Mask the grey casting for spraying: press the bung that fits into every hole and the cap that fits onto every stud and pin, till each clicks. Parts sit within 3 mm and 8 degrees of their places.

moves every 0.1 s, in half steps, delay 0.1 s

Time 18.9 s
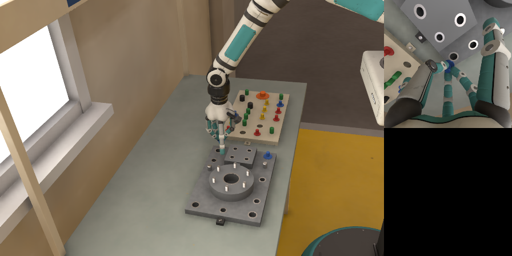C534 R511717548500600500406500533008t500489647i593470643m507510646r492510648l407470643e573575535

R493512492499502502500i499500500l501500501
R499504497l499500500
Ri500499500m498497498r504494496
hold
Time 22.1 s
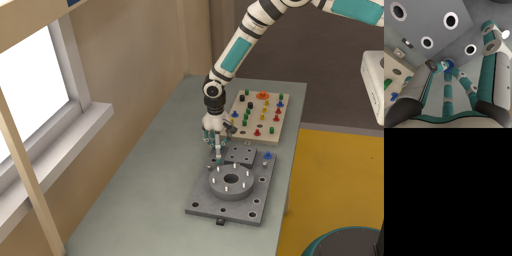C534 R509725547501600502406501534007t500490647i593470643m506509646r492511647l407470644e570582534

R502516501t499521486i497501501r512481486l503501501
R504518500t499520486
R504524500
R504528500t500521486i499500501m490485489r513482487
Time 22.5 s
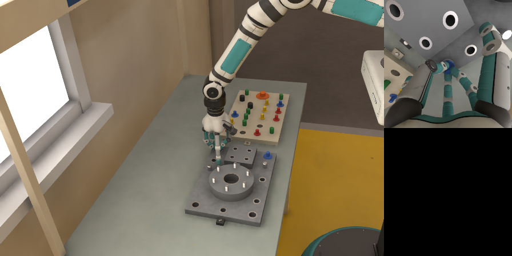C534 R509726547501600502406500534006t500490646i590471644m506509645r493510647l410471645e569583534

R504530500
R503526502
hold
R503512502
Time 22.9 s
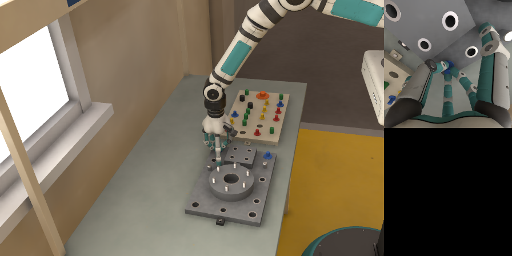C534 R509727547501600502406500534006t500489646i589471645m506508645r493510647l410471645e569584534

R503502502
R503498504
R503494504
hold
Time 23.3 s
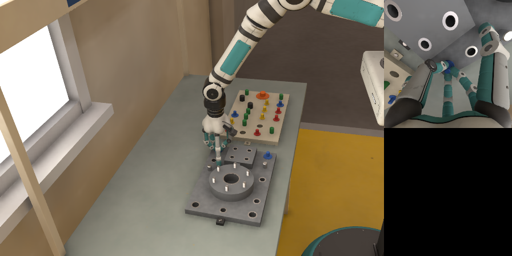C534 R509727547502600502406501534007t500489647i589471645m507508646r493510647l410471645e569583534

hold
Rt500517489m492489492r509487490
R501498503t500506497m497496498r503495497
Rt500499500m500501500r499500500
R503496502r500501500
R503486502m501501500r500501500
R504474505t500500499r500501499
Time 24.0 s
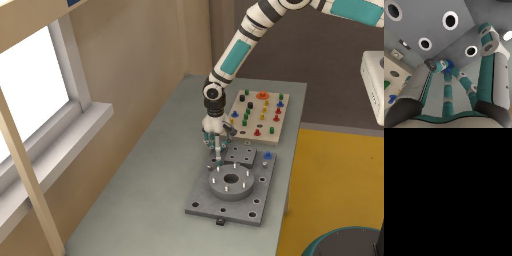C534 R509727547502600502406501534011t500487647i589471645m508510646r492512648l410471645e569582534

R507462516t500497499m501502499r498502499
R512458532500498500500t500493499i508497496m504505499r496505499l492497496
R522464558t500491500i513496492m505508500r495507500l487496492
R530474581t500494500i516495490m504506501r496505500l487496492
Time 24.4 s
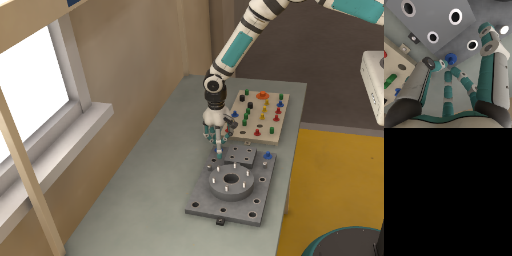C534 R511719552501600502406500533018t500482646i593470644m510513645r490514646l407470643e573576537

R535484593497498501500i513496491l487496491
R532490594i511497492
R535494593500498500500i508497494l493497494
R535498593l494498495
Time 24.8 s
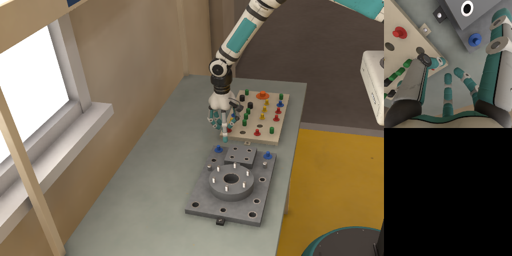C534 R518716572501600501405500532028t500478646i609465633m513517646r487518647l393465634e578574549

R535500593500498500500
R533502592i501500499
R532502587500498500500i502500498
R529504578501498503500
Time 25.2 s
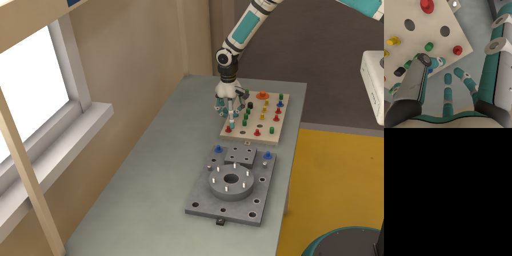C534 R525716592501600500405501531028t500478646i611464631m513517646r487518647l387463629e582576560

R526508565501498503500i503499497
R520510550500498500500
R512512532
R507512516
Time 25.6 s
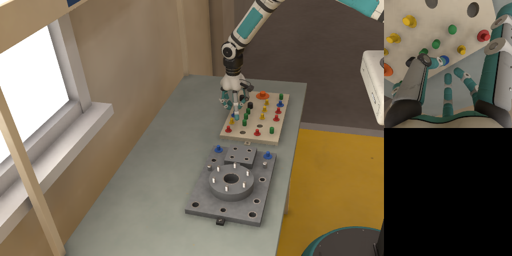C534 R530718605500600500404500529028t500478646i611464631m513517646r487518647l387463629e585580566

R504506505
hold
hold
hold
hold
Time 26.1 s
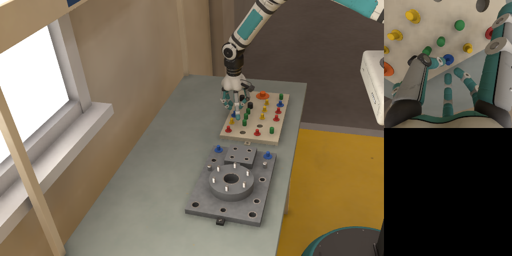C534 R530720607500600500404500529028t500478646i612464630m513517646r487518647l387463629e585581567

hold
R500498496
hold
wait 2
R503512499t500503500i501500499m498498500r502497500
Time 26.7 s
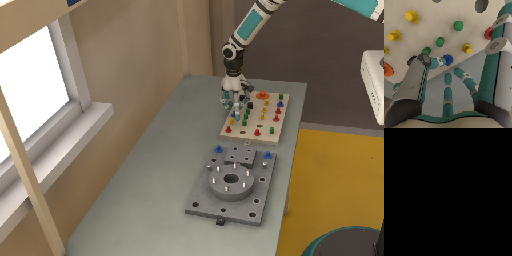C534 R530720606500600500404500529028t500478646i612464630m513517646r487518647l387463629e584581566

R503526499t500504500m497497500r503496500
R503530499t500504500r503496500
R500524500t500504500i502499498m497496500r503496500
R501516498t500504500m498496500r503496500
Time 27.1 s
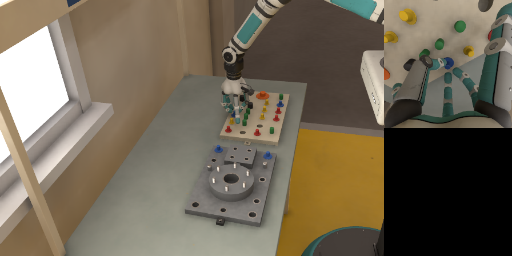C534 R530725606500600500404500529020t500482646i611464631m510515646r490515647l387463629e583585567

R501510498t500504500m498496500r503495500
Rt500504500m497496500r503495500
Rt500504500m497496500r503495499
R503498499t500499500m497496500r501499499
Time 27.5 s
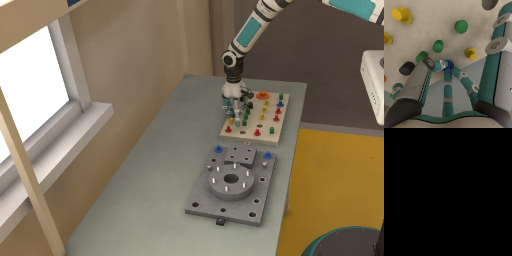C534 R530727606500600500404500529011t500486647i612464630m508511647r492511648l387463629e583586567

Rt500499500m497495500
Rt500504498m498498498r503496498l501500501
Rt500509496i498501502m497497496r505494496l505502504
R503496499t500508496i495502505r504494497l506502505
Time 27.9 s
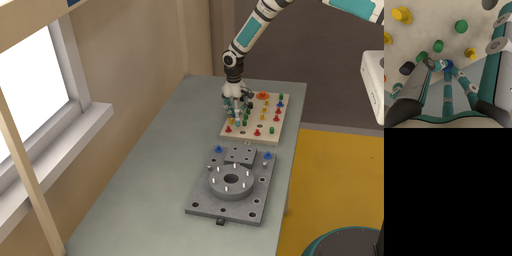C534 R530727606500600500404500529009t500486647i612464630m507509647r492510647l388463630e583586568

R503490499t500506497i493502506l506502505
R500484500i493502505l506502505
R500476500i495501504l506502505
R499462490500498500500i495502504l506502504
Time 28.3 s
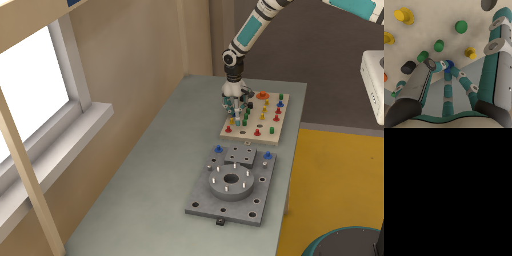C534 R530725606500600500404500529008t500487646i604466636m507509646r493510647l395466636e583584567

R494446474500496500500i494502504l506502504
R484442450500496500500i498501501l506502504
R478454424500496500500i499500500l506502504
R472470406500496500500i498501501
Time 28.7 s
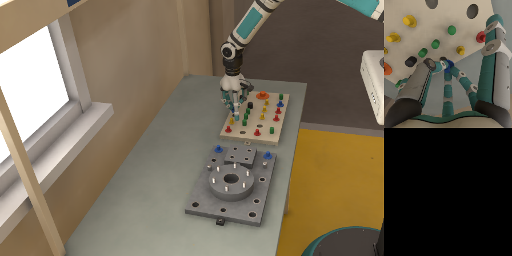C534 R527715599500600500404500527008t500487646i600468640m507509646r493510647l402468641e584574560

R469484400500494500500i496501503
R469492400500494500500i495502503
R468496402500494500500
R471498401497494501500i499500500r503494497
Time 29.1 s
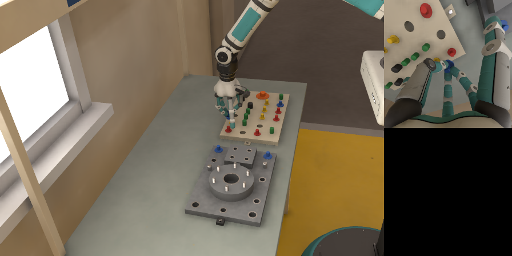C534 R520712577500600501403500523008t500487646i596469642m507509646r493510647l405469643e579571548

R471498401497494501500i499500500
R468498402500494500500
R468498402500496500500
R471498401497496501500
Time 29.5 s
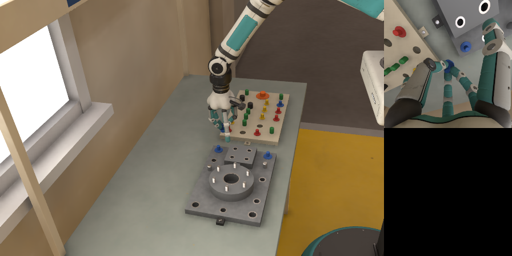C534 R513712555500600501402500518008t500487646i594469642m507509646r493510647l406469643e576571536

R471498401497494501500
R468498402500494500500
R468498402500494500500
R470498403499494502500
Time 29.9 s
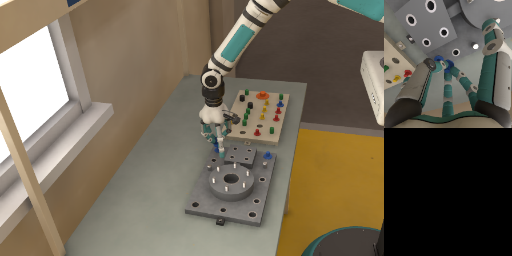C534 R506712533500600501401500515008t500487646i594469642m507509646r493509647l406469643e572573524

R470498403499494502500
R470498403
R470498403498496499500
R470498403497494501500
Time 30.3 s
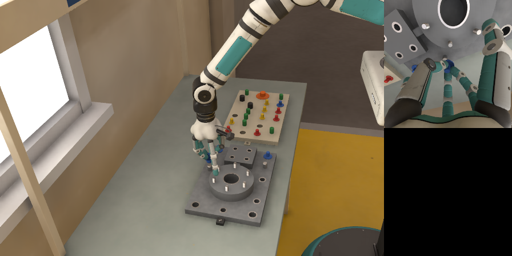C534 R498712511500600501401500511008t500487646i594469642m507509646r493509647l406469643e570577513

R470500403499494502500
R470504405499494502500
R472508411500494500500
R476516425498494499500
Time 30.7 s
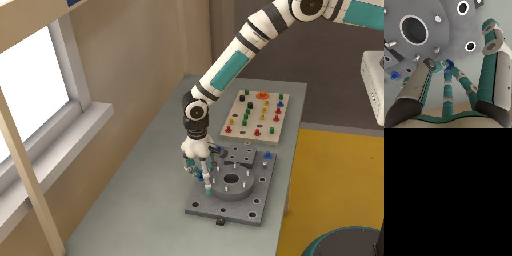C534 R491713490500600501400500506008t500487646i594469642m507509646r493509647l406469643e568585502

R482522442497496501500
R489524462499496502500t500507496i499501501m496497498r503493496l501500500
R496520479t500506497m497498499r503494497
R501514494
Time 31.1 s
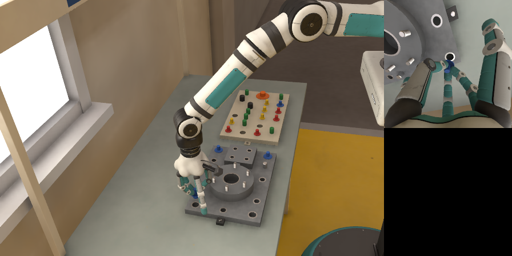C534 R487718478500600500400500503008t500487646i594470643m507509646r493509647l406470643e567594497

R502504501m497497498
hold
hold
hold
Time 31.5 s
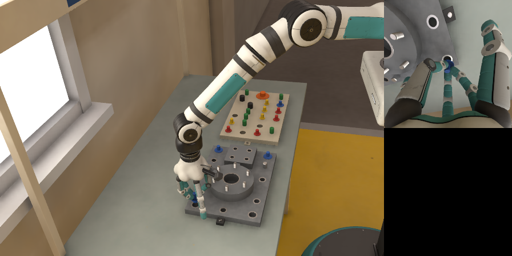C534 R487719478500600500400500503008t500487646i593470643m507509647r493510647l407470643e566594497

hold
R503496504
hold
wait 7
R501506503502500501500
